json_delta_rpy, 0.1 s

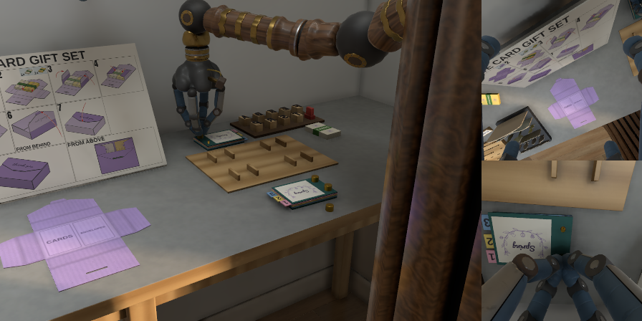R 840 -87 42, 0 0 -100, 64 77 0, 0, tips 0 -8 179, 10 0 180, 0 9 179, -10 1 180. L 773 241 406, 4 -2 -100, 32 -95 3, 195, tips 0 110 179, 110 0 179, 0 -110 179, -110 0 179. Camera -255 396 470, 80 -44 -40, -48 -87 0

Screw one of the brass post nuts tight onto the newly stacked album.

{"right": {"position": {"x": 0.2, "y": 0.1, "z": 4.0}, "rotation": {"roll": 0.2, "pitch": -0.2, "yaw": 0.2}, "thumb": {"thumb_x": 0.0, "thumb_y": -6.0, "thumb_z": 3.0}, "index": {"index_x": 8.0, "index_y": 0.0, "index_z": 6.0}, "middle": {"middle_x": 0.0, "middle_y": 8.0, "middle_z": 6.0}, "ring": {"ring_x": -8.0, "ring_y": 1.0, "ring_z": 6.0}}}
